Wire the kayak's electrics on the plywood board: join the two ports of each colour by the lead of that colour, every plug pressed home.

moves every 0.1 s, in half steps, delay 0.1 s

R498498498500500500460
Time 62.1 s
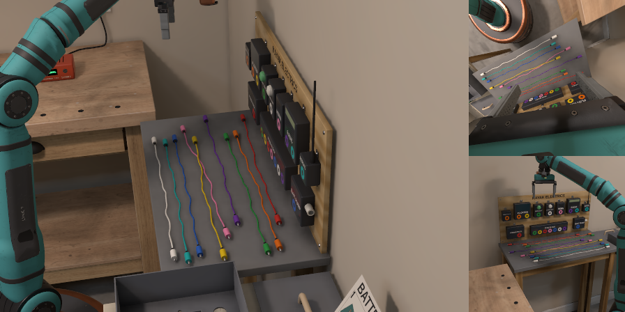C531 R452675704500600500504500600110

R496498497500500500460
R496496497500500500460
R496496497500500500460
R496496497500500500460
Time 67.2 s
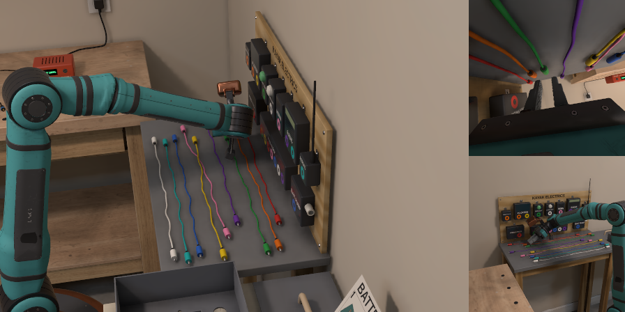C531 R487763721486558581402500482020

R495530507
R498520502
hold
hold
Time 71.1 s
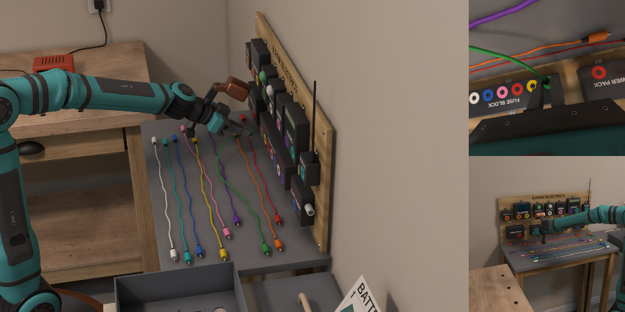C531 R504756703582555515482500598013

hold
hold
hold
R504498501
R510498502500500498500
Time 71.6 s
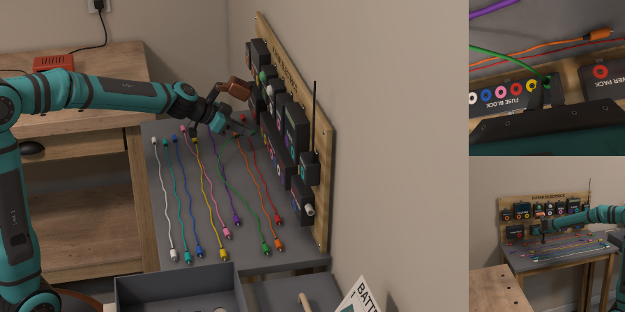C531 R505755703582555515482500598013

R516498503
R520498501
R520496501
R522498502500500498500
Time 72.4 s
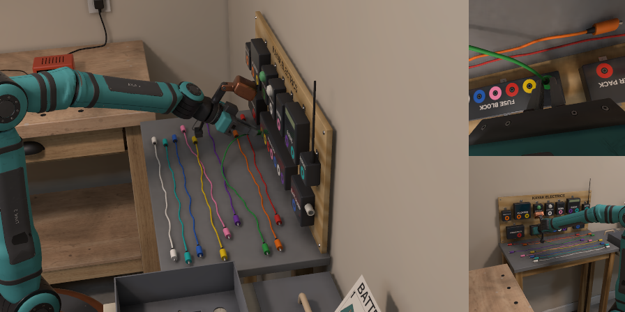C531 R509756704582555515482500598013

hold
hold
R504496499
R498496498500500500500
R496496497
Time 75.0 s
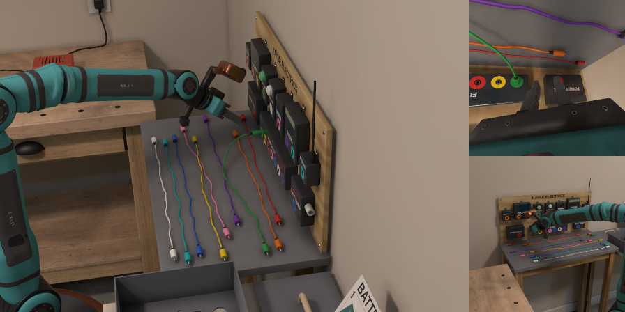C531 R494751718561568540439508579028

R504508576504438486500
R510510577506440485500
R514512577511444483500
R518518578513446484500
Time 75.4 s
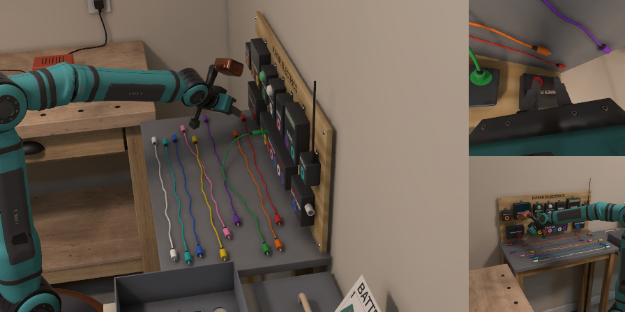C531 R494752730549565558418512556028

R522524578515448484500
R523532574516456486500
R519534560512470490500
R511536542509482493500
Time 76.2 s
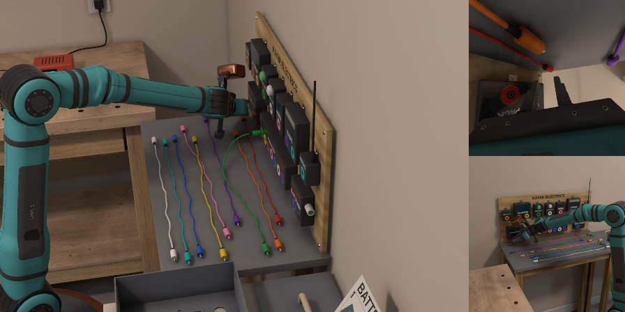C531 R499762747532554578405517527028

R498508500
hold
hold
hold
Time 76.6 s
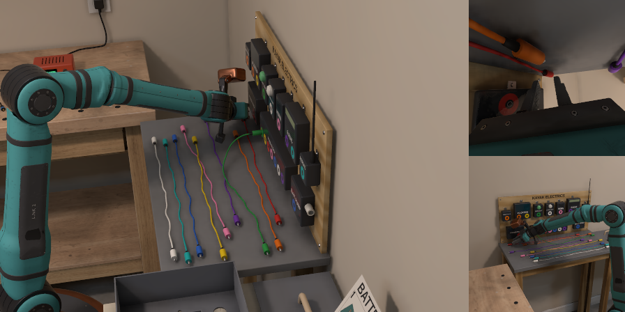C531 R499764747532554578405517527028

R501502504
R502506512
R506514523
R507518532
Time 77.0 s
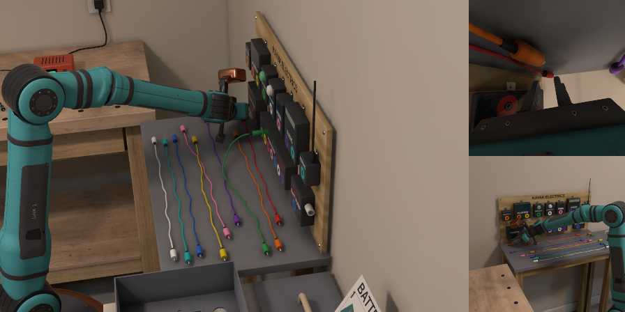C531 R499765748532554578405517527028

R507520532
R505518529
hold
R500504510
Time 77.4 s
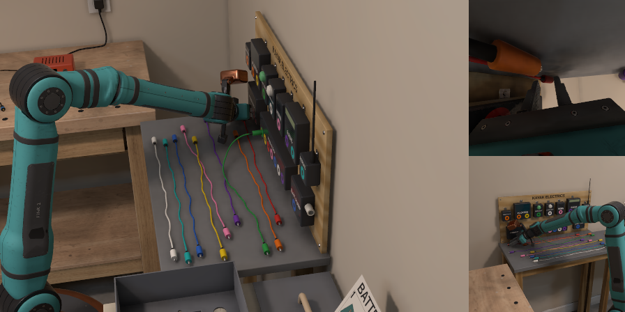C531 R501768753532554578405517527028

hold
R500498500500500500472
hold
R498500500
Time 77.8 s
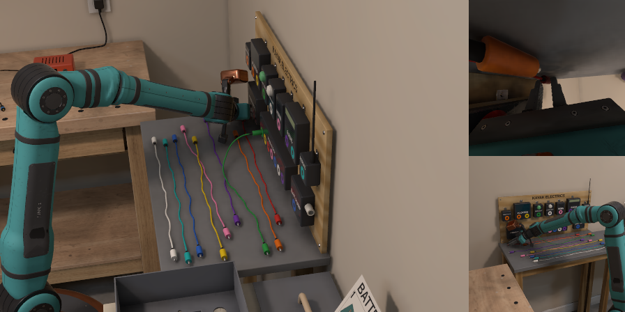C531 R501769754532554578405517527014

hold
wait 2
R490490498
R481476495498502502500
R465454488495508503500
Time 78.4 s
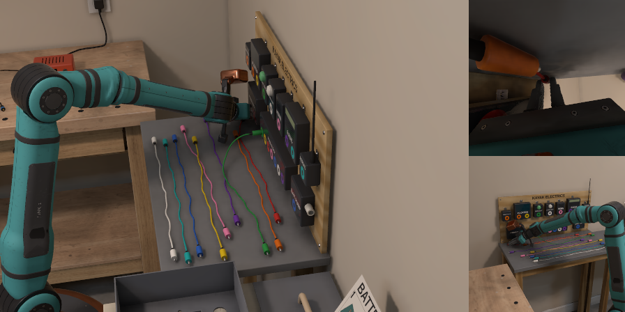C531 R500768754532554578405517527013

R454434481491516505500
R455430475489526508500
R462438472486534510500
R471448469488538512500
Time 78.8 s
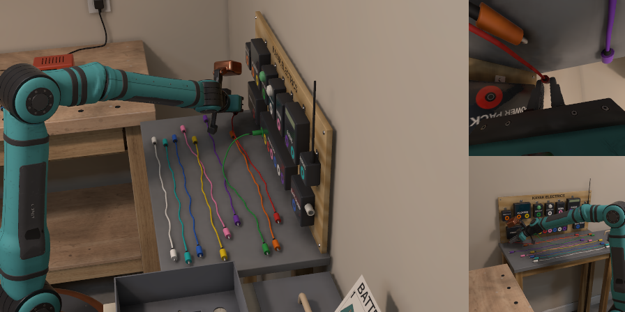C531 R494760752536559573407516533013

R481456467490544513500
R487464466492548511500
R495474465494552511500
R497478465496554510500
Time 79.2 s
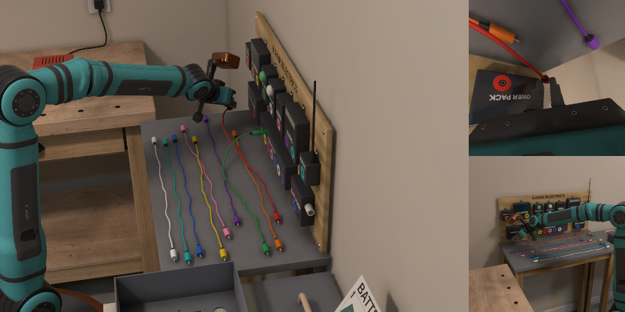C531 R492755747546565560415512552013

R500482464501556508500
R502484462508558503500
R502486460510560500500
R503486458513562496500
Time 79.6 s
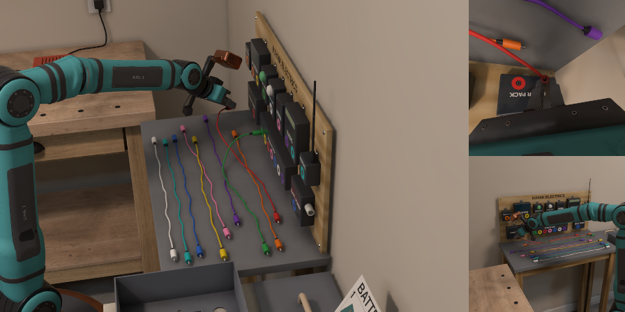C531 R492753742558567546432508573013

R504490460516562490500
R504496460516562486500
R508502461517560484500
R514508466515554482500
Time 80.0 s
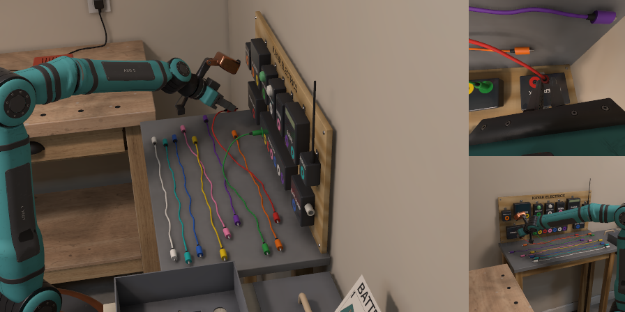C531 R492752736572562530458504591013

R521510471513546482500
R527512482510532485500
R530508493506520491500
R531504499
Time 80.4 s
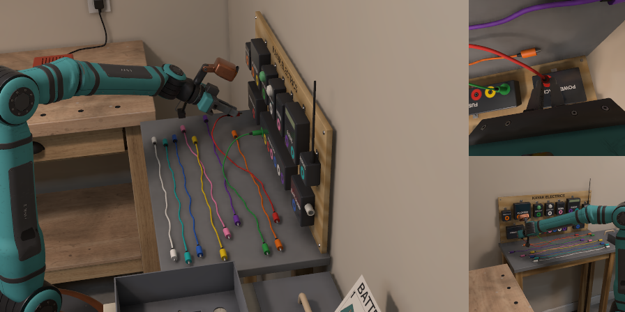C531 R495754733582554517480501598013

R528500500
R522500502
R514496500
hold
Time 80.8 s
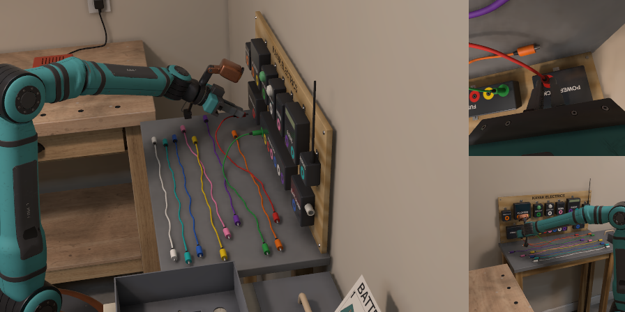C531 R500755733583553514483500599013

hold
hold
R504496501500500498500
R510496502503500496500
R516496503
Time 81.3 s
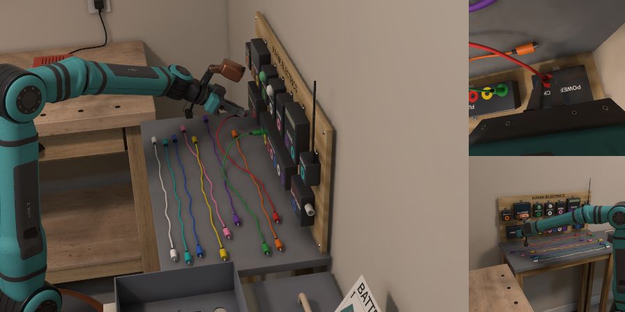C531 R501755733583553514483500599013

R520498503
R522498502500500498500
R524498502
R522498502500500498500
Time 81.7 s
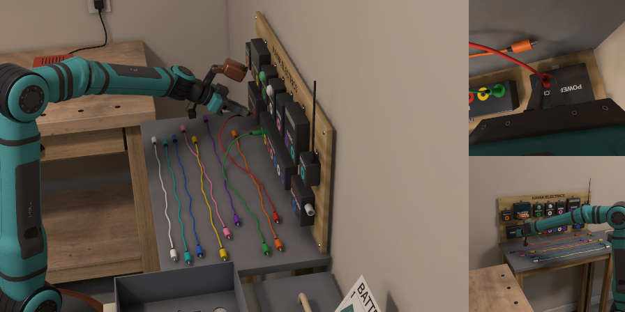C531 R503755734584552515483500599013

R520498501501500496500
R518498501
R518498503
hold
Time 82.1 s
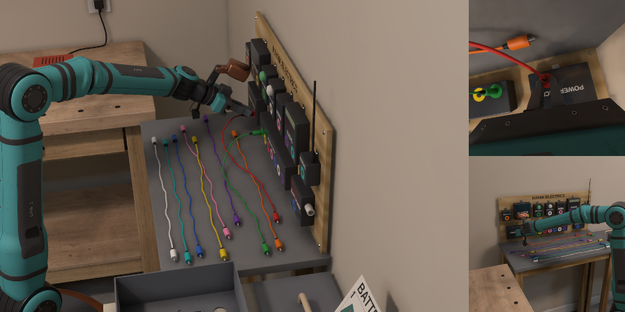C531 R506755734584552515483500599013

hold
R504498501500500498500
R498496500500498500500
R496496499
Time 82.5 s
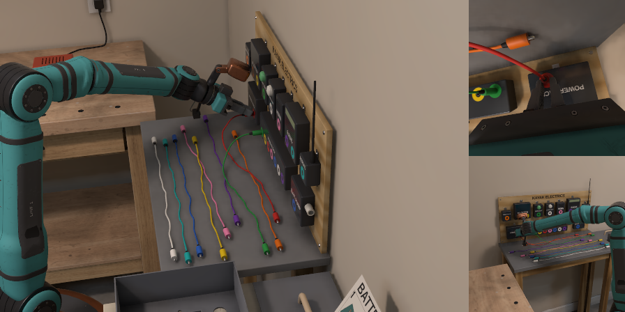C531 R506755734584552514483500599013

R496496497
R496496497
hold
hold
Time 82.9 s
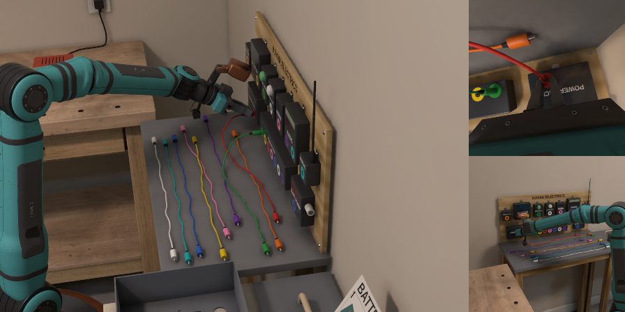C531 R506755734584552515482500598013

hold
hold
R494496497
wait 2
R494494497500502502510
R494494497500502502509
hold
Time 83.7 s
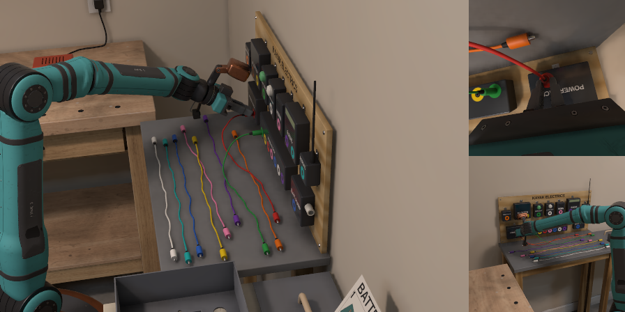C531 R506755734584552515482500598015

R498496500500500500500
R494494499
R485486495
R461474490498494510500
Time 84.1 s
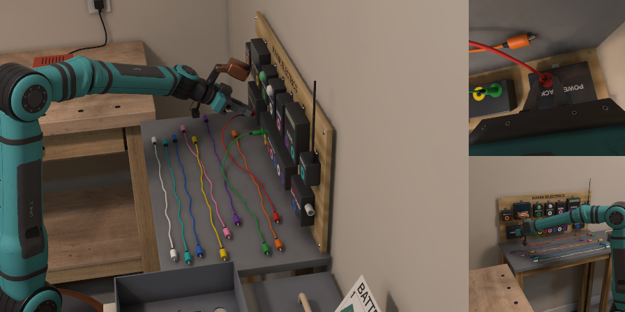C531 R506754734584552515483500599022

R430460481496486524500
R409454473492474537509
R401456470487462542500
R404460468485454546500
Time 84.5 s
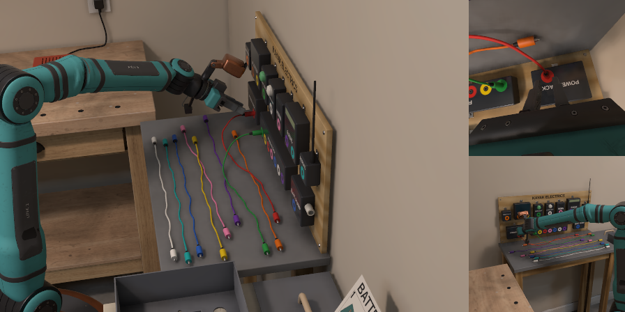C531 R498751732579559517478500598024

R416468470485444542500
R433480473486436534500
R451492474490428523500
R473504477496424512500
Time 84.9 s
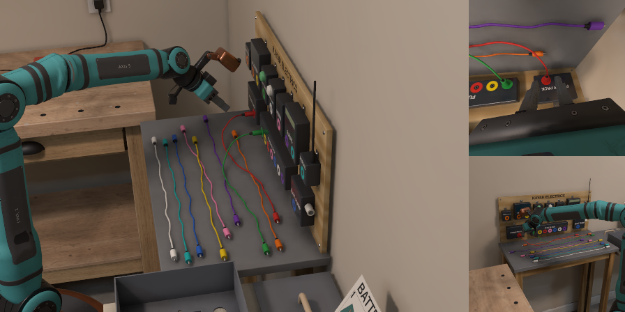C531 R486746727558576529455501589031

R497514481506430499500
R515520484514436490500
R526524488521442483500
R534528491527446480500
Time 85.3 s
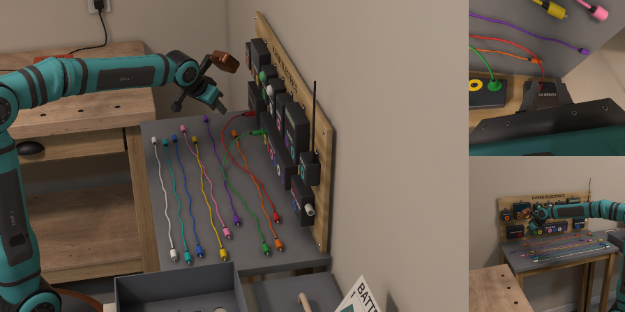C531 R483748725541578547426499567031

R539534494532450479500
R545540497536454479500
R540542500531464483500
R532544503522474487500
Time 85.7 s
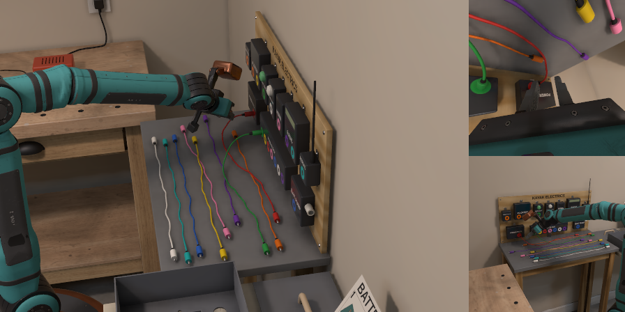C531 R489753724533566567411499545031

R519540505513486492500
R510538504
R502532502
R500526502
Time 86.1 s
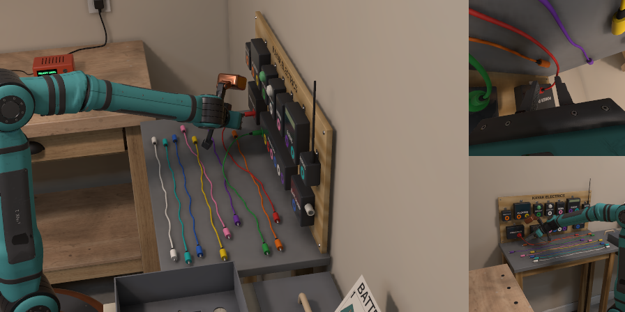C531 R493760724528558576406500535031

hold
R498508500
hold
hold
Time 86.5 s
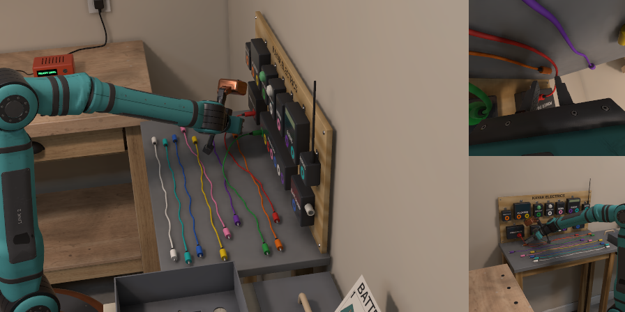C531 R493763725528558577406500534031

hold
hold
hold
R500498498
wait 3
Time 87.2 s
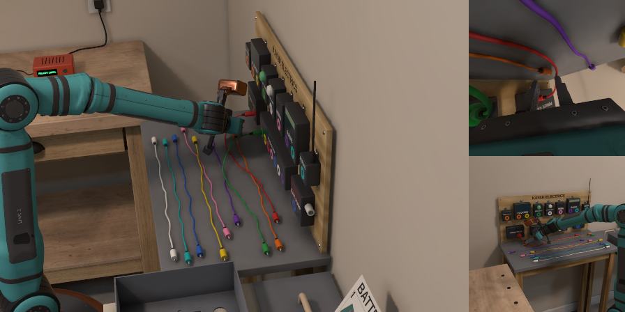C531 R493764725528558577406500534031

hold
R501504504
R504510511
R506520515
R508526515
R504526511
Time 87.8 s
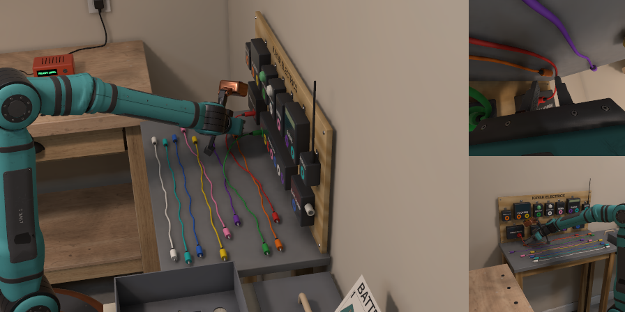C531 R494765726528558577406500534031

R503524507
R500518502
hold
hold
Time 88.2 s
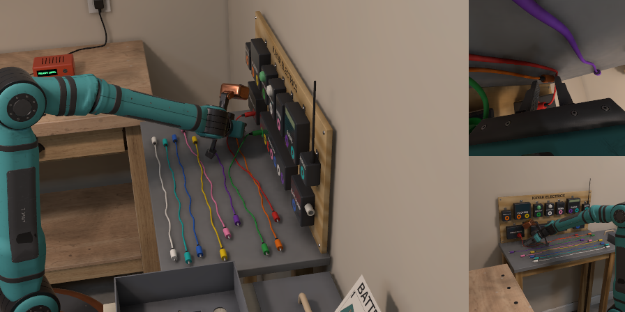C531 R495768727529558577406500535031

R498504500502498500469
hold
R498504500
hold
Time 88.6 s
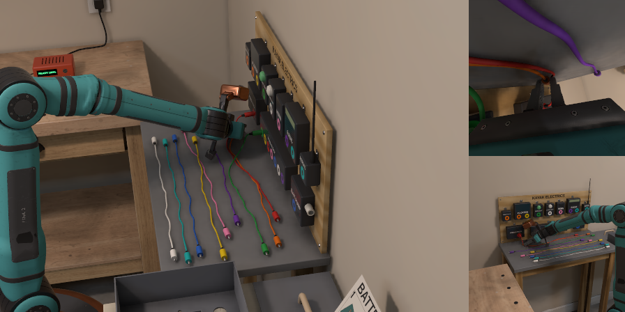C531 R495769727528557577406500535014

hold
hold
R497502491
R494500485
R490498474
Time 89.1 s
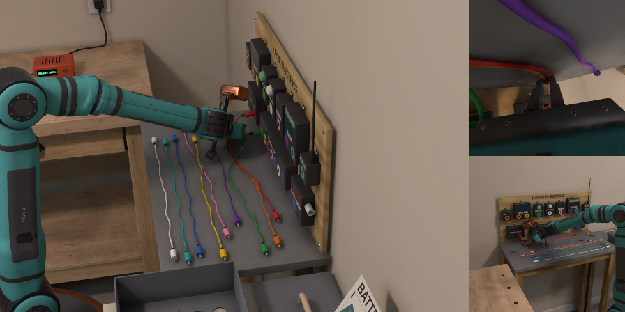C531 R495769727528556578406500534013

R485492465
R480482462
R475466464
R472440473
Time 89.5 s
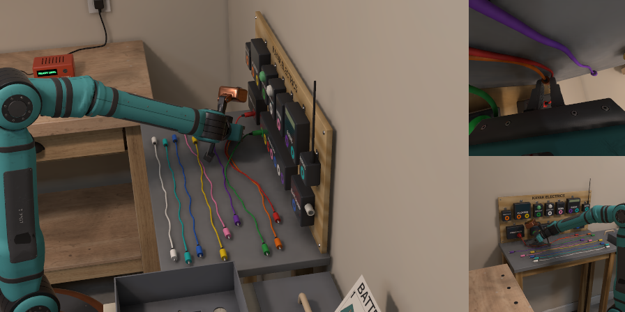C531 R493768723528557578406500534013

R468412483498502502500
R466374499491510503500
R468342513487520506500
R475338528483532507500
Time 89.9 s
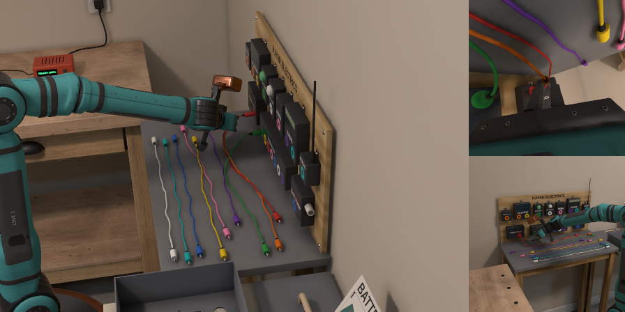C531 R489756721529559576407499536013

R483348542483542507500
R490368549485548508500
R495382554487554506500
R501396559491558505500
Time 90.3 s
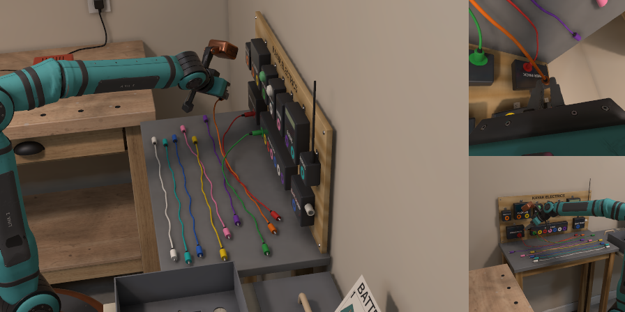C531 R486734727539567563415500553013

R504406561495562503500
R506418566500564500500
R507436568503568494500
R509454570506570489500
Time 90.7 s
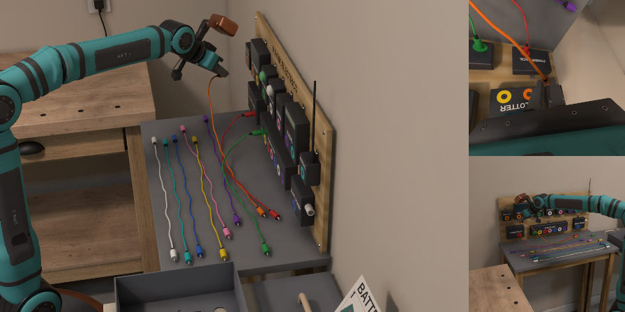C531 R487721736554570546435500576013

R511474573509572483500
R517492572510570477500
R521506568510564475500
R528514553507548479500
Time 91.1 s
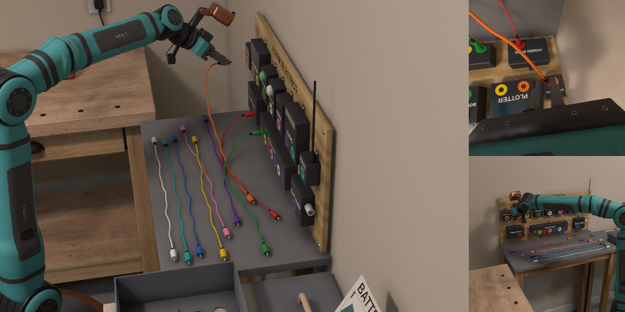C531 R488718747572564526466500594013

R531514535505530485500
R532508517
R529502509
R524498504
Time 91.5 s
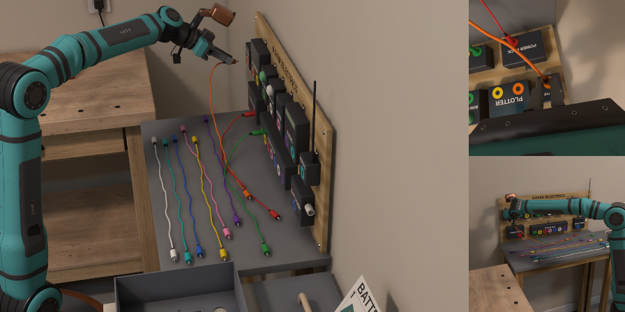C531 R493720753580558515482500598013

R518498503
hold
R504498499
hold
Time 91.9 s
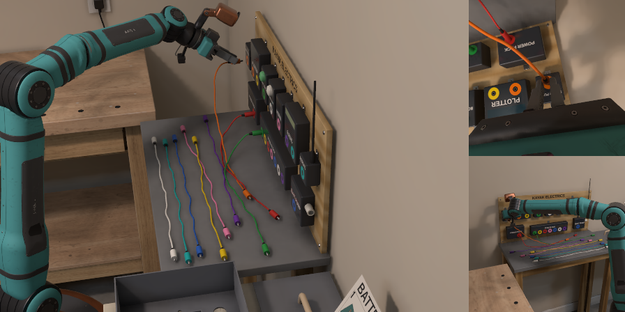C531 R496720754581557514482500598013

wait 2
R502496498
R508496499
R514496500
R518496501
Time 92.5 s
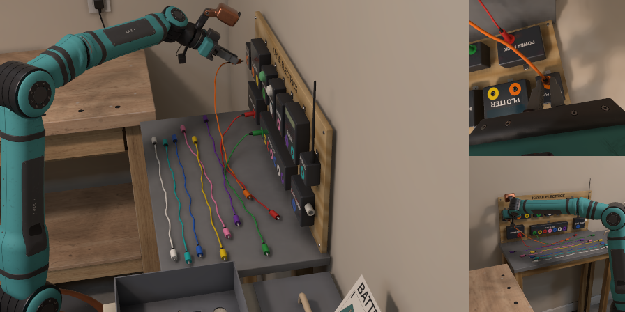C531 R497720754581557514482500598013

R520496501
R522496502502500498500
R522498502
R520500501501500496500
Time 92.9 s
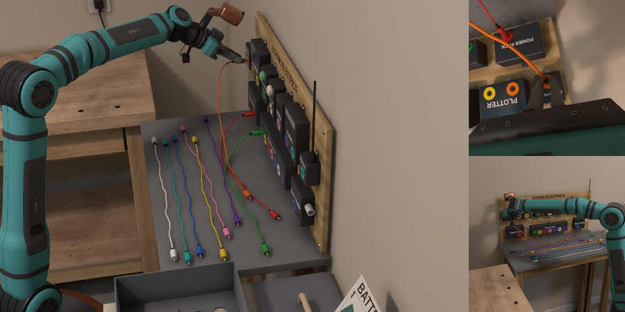C531 R500720754581557514482500598013

R520500501
R518500501
hold
hold
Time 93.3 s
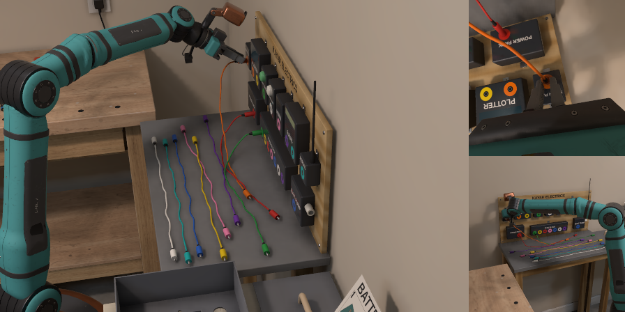C531 R502720755581557515482500598014

R502498498
R494496497500500500500
hold
R494496497
hold
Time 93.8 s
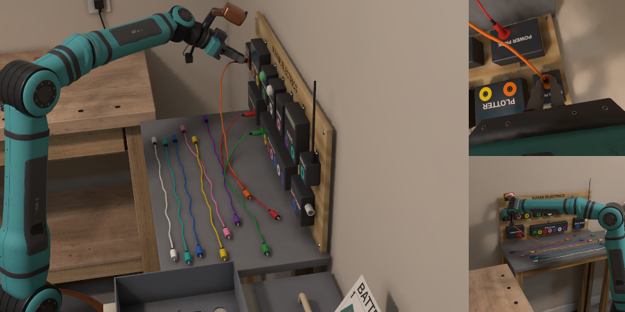C531 R502720755581557515482500598014

hold
R497496495500500502510
R497496495500502502508
R496496497
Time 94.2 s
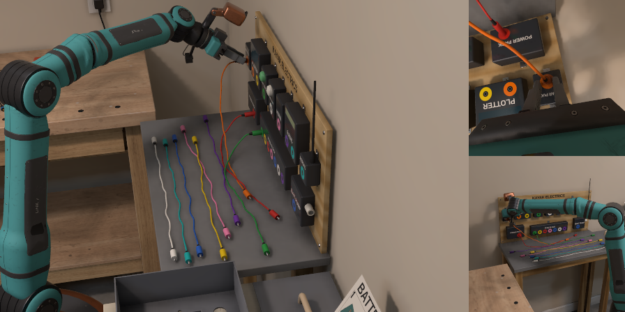C531 R502720755581557515482500598024

hold
R492494499
R485486495
R471476491500496500500
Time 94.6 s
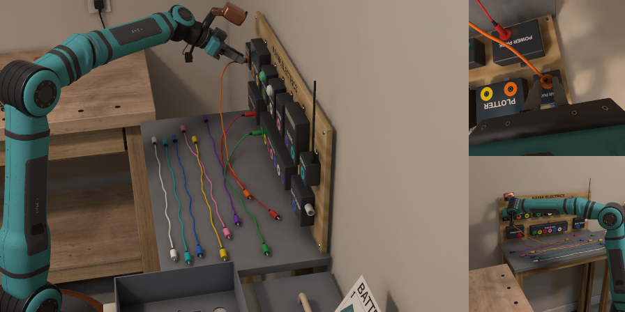C531 R501720755581558514483500599022

R454466483499490504500
R440462472498478510500
R430460458498462514500
R430468446495446517500
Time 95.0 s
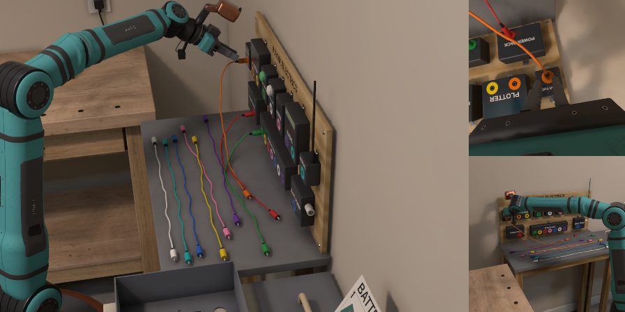C531 R495716753578560518477500597022

R437478439493434517500
R443490436493426517500
R447502437494424513500
R450514435494422509500
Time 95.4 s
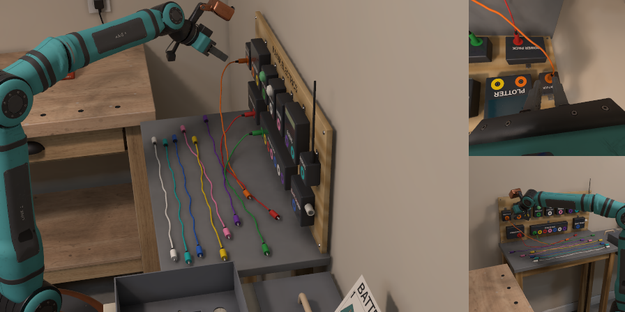C531 R486714744563567538448500585022

R450524435497420506500
R450538435500420502500
R450552433504420499500
R448564433509420497500
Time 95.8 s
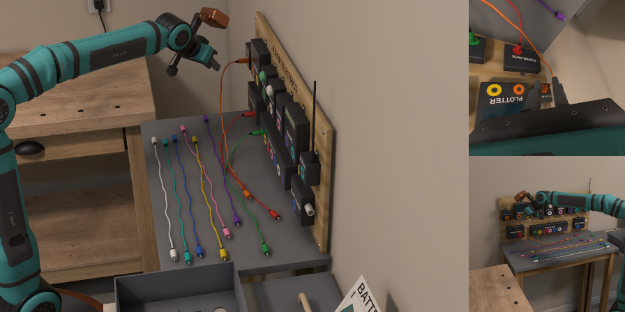C531 R479718734541570558419500558022

R448578433513420496500
R448590431515418496500
R448606433519418497500
R450620435521420497500
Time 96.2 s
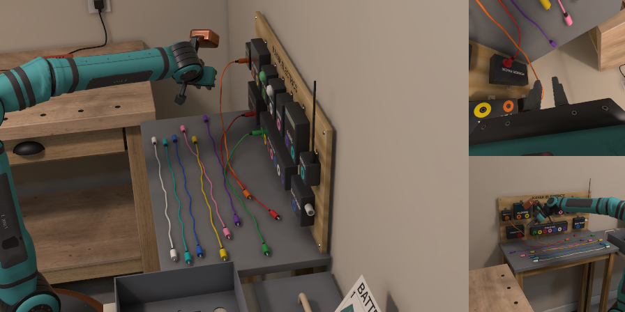C531 R472730725516566573402500522022

R454630446520430499500
R460630459518442501500
R470616475512460502500
R479600491508476503500
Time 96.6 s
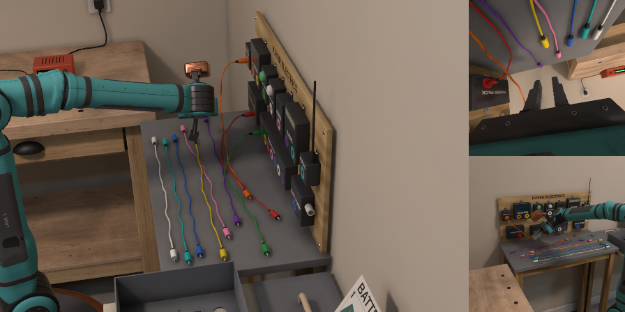C531 R466748717490559580401500487022

R488576498
R491558503
R496538501500498500500
R496526501
